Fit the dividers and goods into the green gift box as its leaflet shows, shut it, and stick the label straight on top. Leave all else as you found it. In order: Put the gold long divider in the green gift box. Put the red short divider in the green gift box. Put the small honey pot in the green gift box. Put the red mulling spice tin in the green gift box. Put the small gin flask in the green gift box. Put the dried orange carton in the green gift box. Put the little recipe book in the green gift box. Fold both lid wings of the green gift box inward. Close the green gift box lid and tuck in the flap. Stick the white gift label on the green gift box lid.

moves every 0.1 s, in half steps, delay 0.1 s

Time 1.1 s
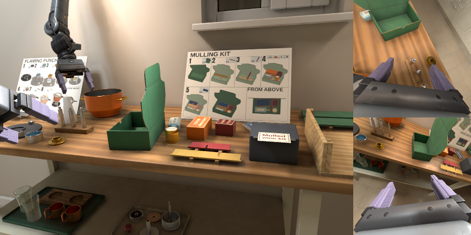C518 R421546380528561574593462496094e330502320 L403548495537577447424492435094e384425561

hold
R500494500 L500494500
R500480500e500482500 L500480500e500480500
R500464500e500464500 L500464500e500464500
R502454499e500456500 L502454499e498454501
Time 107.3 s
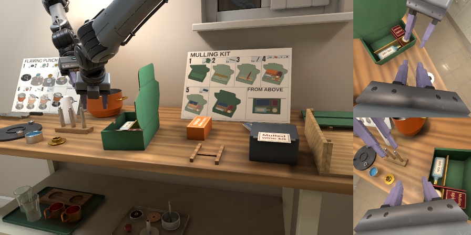C518 R429554455474577558596513525050e507465382 L416544472537579451420500440025e362460573

R520480471500504500500
R530474455501506498500e499458439
R538470443501506498500e496444425
R547462429501508498500e495424414
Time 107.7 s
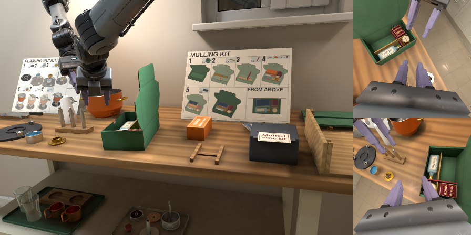C518 R435548445477578559597512522050e507456369 L416544472537579451420500440025e362460573

R554456421501510498500e491408413
R556454415501510498500
R557454418501510498500
R563456420501512498500
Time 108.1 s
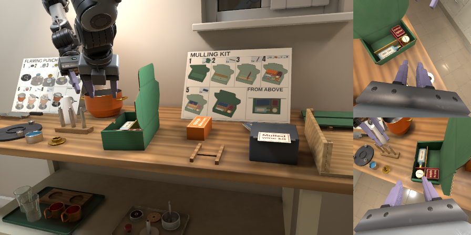C518 R448538427483578561598510514050e505433352 L416544472537579451420500440025e362460573

R569460426501512498533
R585470442499514496500
R600480460499518496500
R608494481501520496500
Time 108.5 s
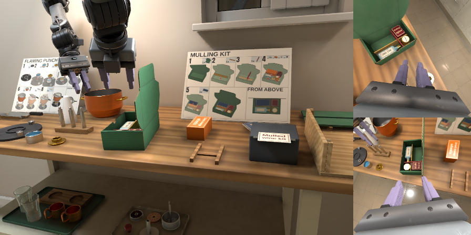C518 R466531414492578562600507503051e499411343 L416544472537579451420500440025e362460573

R611506501499522496500
R609516522499522496500
R604526537499520496500
R587536556499516497500
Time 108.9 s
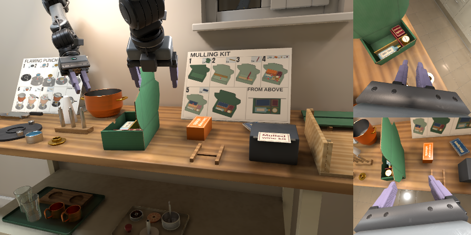C518 R490534418504578562599505487083e500411344 L416545472537579451420500440025e362460573

R573544573499514497500
R554550584499514496500
R542552588499512496500
R535552590499510497500
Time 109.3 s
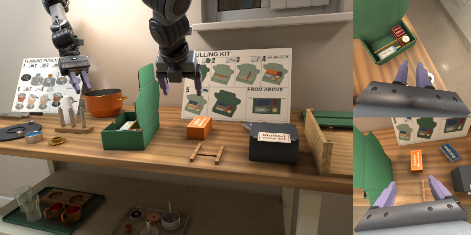C518 R503545436512578561597503477083e508427352 L416545472537579451420500440025e362460573

R535552590499508497500
R534552587499508497500
R533550585498510499500
R530544575499508497500
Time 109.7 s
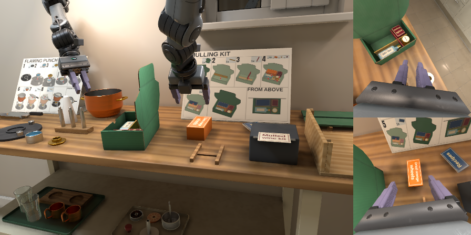C518 R511556455517579559596501471083e513443366 L416545472537579451420500440025e362460573

R524536561499506497500
R517526544498504499500
R513518530498504499500
R506508515
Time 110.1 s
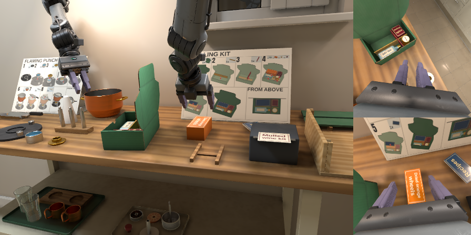C518 R515562466520579558594500467083e514451375 L416545472537579451420500440025e362460573

hold
R501500498
hold
R500500500
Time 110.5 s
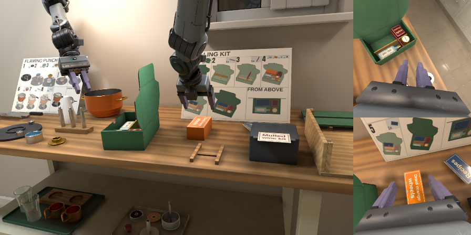C518 R515563466520579558594500467083e514451376 L416545472537579451420500440025e362460573

hold
R499502502
R499504502
hold
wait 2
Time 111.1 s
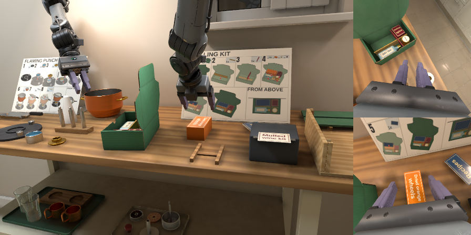C518 R515563467520579558594500467083e514452376 L416545472537579451420500440025e362460573

R501514498500500500497
R501526498
R498532499
R500534500
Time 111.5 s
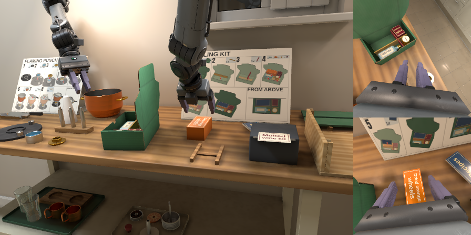C518 R515568466520579558594500467080e513455378 L416545472537579451420500440025e362460573

R502532501500500500497
R500528500
R501524498500500500497
R500518500
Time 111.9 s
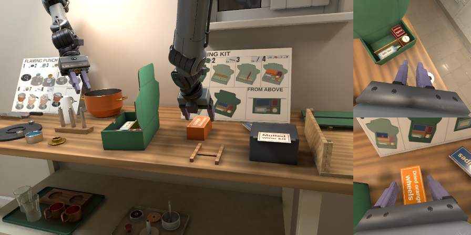C518 R515574466520579558594500467074e512459381 L416545472537579451420500440025e362460573

R500510500500500500497
hold
hold
R500500500500500500497
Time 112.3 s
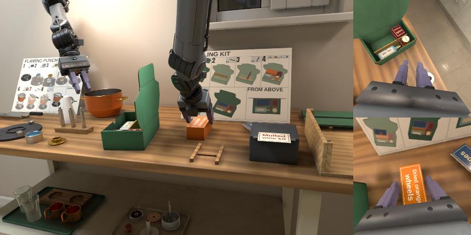C518 R515576466520579558594500467071e511460381 L416545472537579451420500440025e362460573

hold
R500500500500500500497
hold
R500500500500500500497
